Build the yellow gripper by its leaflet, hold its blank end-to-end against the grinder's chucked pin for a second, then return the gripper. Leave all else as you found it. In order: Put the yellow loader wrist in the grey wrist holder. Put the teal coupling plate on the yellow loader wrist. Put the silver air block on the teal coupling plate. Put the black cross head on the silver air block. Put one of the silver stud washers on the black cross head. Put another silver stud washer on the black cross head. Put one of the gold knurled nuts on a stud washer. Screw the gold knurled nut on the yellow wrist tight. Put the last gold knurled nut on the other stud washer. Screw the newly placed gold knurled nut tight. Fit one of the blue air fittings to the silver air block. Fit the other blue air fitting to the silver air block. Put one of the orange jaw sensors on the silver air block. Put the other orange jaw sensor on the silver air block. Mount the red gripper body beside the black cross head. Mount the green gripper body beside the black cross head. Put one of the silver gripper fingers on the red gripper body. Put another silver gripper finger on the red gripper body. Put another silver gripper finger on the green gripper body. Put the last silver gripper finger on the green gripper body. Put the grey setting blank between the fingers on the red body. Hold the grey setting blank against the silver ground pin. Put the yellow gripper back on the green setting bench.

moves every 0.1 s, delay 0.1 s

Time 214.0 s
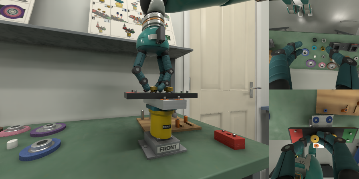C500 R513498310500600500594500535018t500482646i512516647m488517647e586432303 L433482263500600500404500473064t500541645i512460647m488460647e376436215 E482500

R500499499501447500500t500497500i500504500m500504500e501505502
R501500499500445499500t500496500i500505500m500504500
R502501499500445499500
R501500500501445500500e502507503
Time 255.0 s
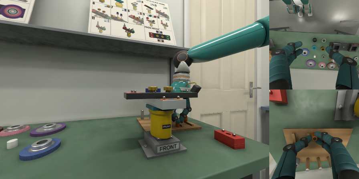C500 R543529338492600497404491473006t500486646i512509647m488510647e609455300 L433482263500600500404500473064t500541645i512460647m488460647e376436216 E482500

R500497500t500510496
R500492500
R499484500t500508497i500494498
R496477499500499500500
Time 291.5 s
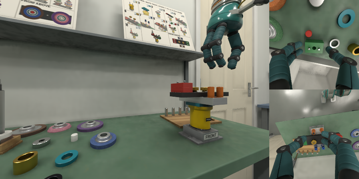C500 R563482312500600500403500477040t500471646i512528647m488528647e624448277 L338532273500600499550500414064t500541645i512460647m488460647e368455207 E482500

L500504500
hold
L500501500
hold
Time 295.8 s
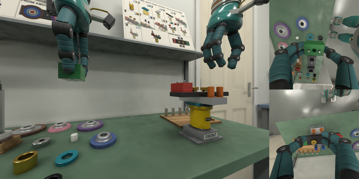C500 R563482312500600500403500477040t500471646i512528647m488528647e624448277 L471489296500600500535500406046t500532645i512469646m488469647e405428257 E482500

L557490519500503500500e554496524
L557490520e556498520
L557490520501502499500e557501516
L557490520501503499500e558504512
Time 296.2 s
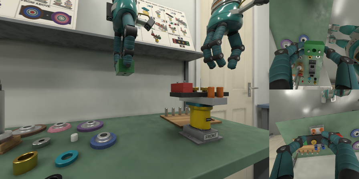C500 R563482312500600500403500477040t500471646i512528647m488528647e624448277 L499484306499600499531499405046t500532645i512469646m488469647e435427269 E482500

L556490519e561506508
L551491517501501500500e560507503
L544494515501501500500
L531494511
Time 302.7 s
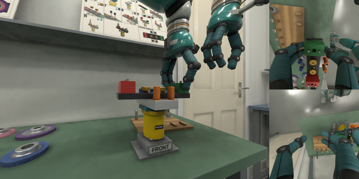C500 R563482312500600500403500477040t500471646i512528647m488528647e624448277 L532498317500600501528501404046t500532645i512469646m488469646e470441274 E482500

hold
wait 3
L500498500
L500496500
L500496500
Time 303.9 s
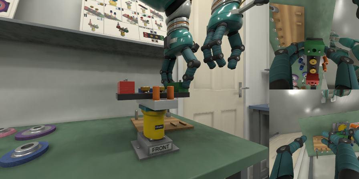C500 R563482312500600500403500477040t500471646i512528647m488528647e625448277 L531497317499600500528500404046t500532645i512469646m488469646e470440274 E482500

Rt500506500i500493500 Lt500501500i500499500m500499500
Rt500506499i500494499m500494499 Lt500503500i500497500m500497500
Rt500504499i500497499m500497499 Lt500503500i500496500m500496500
Rt500510497i500493498m500493498 L500499499
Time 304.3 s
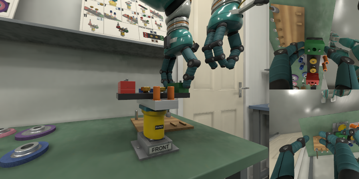C500 R563482312500600500403500477023t500479645i512519647m488520646e625448277 L531496317499600500528501404053t500536646i512466647m488466647e470440274 E482500

Rt500502499i500498499m500499500 L500494499
Rt500507498i500493498m500495499 L500488500t500501500
Rt500499501i500500501m500501501 L500483500
Rt500504499i500497499m500497499 L498480498
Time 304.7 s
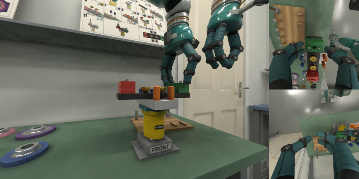C500 R563482312500600500403500477013t500485644i512514645m488516646e625448277 L531492317499600500528501404056t500537646i512464647m488464647e471439273 E482500

Rt500496502i500503501m500501501 L490480493
Rm500501501 L479481488
L465485481e454477498
L454488475e441476495
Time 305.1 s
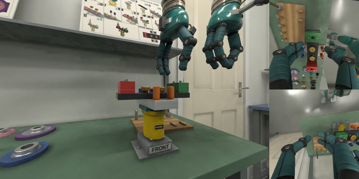C500 R563482312500600500403500477017t500483645i512516646m488517646e624448277 L525484313499600501528501404056t500537646i512464647m488464647e465434272 E482500

L448491472e437480492
L446494470e437486489
L446497470e440490485
L446499470e442494481
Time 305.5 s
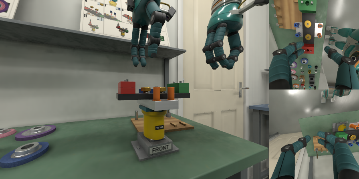C500 R563482312500600500403500477018t500482646i512517646m488518647e625448277 L503481301500600502528502404056t500537646i512464647m488464647e439425269 E482500

L446499469e444497478
L446500469e445500474
L446500470e447502470
R500501501 L446502470498500500500e448506466
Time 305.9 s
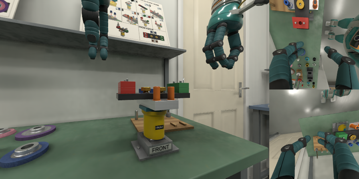C500 R563482312500600500403500477018t500482646i512517646m488518647e625448277 L477481286500600502528502404056t500537646i512464647m488464647e408424255 E482500

R499505504 L446501470
R498511509 L446502470
R495520519500501500500 L446501471
R491530529500503500500 L447501472
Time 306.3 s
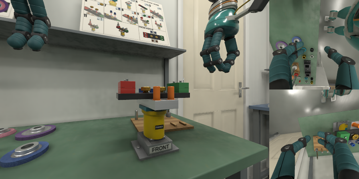C500 R563485315500600500403500477018t500482646i512517646m488518647e624448278 L456481274500600501528501404056t500537646i512464647m488464647e392427242 E482500

R487537537500508501500 L451502475e467515450
R482539541500513502500 L458501479
R476537542500515502500 L471500485
R470536540501516502500 L482500491
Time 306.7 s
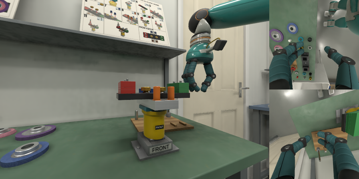C500 R554502333498600499400498493018t500482646i512517646m488518647e616451291 L436482263500600500528500404056t500537646i512464647m488464647e377435219 E482500

R464535534501516502500 L492501497500500500500
R458533528501515503500e468507531
R452527524501515503500e464508531 L500500500
R447519522501516503500e459508530
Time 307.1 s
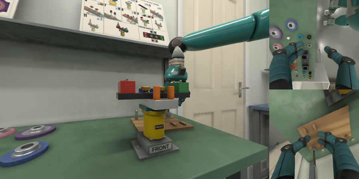C500 R540515344495600500401495513018t500482646i512517646m488518647e606454301 L434482262500600500528500404056t500537646i512464647m488464647e375436216 E482500

R443512522501516503500
R443506522502515502500
R447501521502510501500
R455501518501505501500
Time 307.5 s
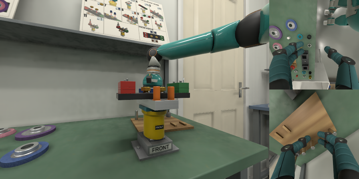C500 R516520354493600502406492535018t500482646i512517646m488518647e587458314 L434482262500600500528500404056t500537646i512464647m488464647e376436216 E482500

R468501513
R482501508
R492500504
hold
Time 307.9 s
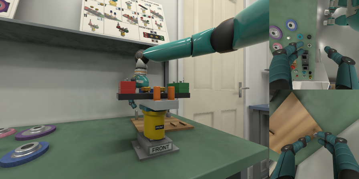C500 R504520359492600503407492537018t500482646i512517646m488518647e572460318 L434482262500600500528500404056t500537646i512464647m488464647e376436216 E482500

hold
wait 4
R500501500
R500503500
R499507500
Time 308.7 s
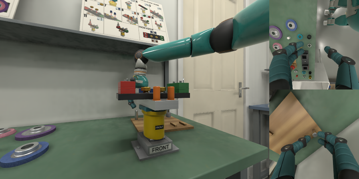C500 R504520359492600503407491537018t500482646i512517646m488518647e572460318 L434482262500600500528500404056t500537646i512464647m488464647e376436216 E482500

R499510501
R499511501
R500510500
R500507500e499498500
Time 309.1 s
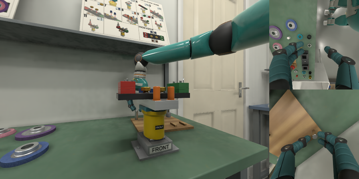C500 R503524359492600503407491537018t500482646i512517646m488518647e571462319 L434482262500600500528500404056t500537646i512464647m488464647e376436216 E482500

R500504500e499498500
hold
hold
hold
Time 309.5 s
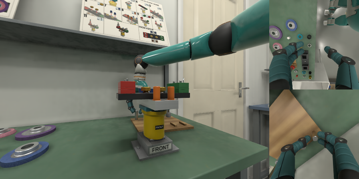C500 R503526359492600503407491537018t500482646i512517646m488518647e571462319 L434482262500600500528500404056t500537646i512464647m488464647e376436216 E482500

Rt500505500i500496501m500495500
hold
Rt500506500i500495500m500495500
Rt500506500i500494500m500494500
Rt500505500i500494500m500495500
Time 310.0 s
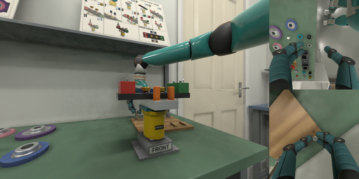C500 R503526359492600503407491537009t500487646i512513647m488513647e571462319 L434482262500600500528500404056t500537646i512464647m488464647e376436216 E482500

Rt500501499i500499499m500499499
Rt500506497i500496498m500496498
Rt500511494i500493496m500492496
Rt500514494i500490496m500490496
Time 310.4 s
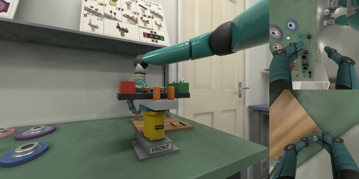C500 R503526359492600503407491537007t500488646i512511647m488512647e571462319 L434482262500600500528500404056t500537646i512464647m488464647e376436216 E482500

Rm500490496
R500497500
R500492500t500511495i500490496
R500490496
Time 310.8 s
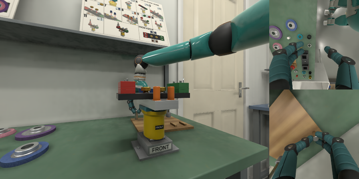C500 R503525359492600503407491537004t500490645i512511646m488511646e571461319 L434482262500600500528500404056t500537646i512464647m488464647e376436216 E482500

R501492487
R500491476500498500500
R497488465500497501500
R494482459500497501500
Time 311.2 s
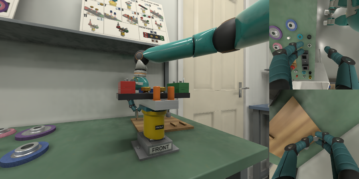C500 R503521352492600503407491535004t500490645i512511646m488511646e576458317 L434482262500600500528500404056t500537646i512464647m488464647e376436216 E482500

R491474459500497500500e504482495
R487465463499496500500e497479496
R483457467499496500500e491479496
R481453470499496500500e486477496
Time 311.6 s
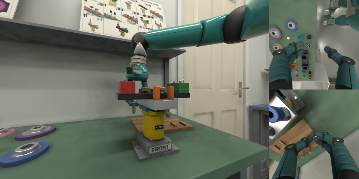C500 R500511337491600503405490531004t500490645i512511646m488510646e577452316 L434482262500600500528500404056t500537646i512464647m488464647e376436216 E482500

R480450472500495500500e483475495
R482451473500495501500e485476494
R487458474e489481494
R493466475500497500500e493482493
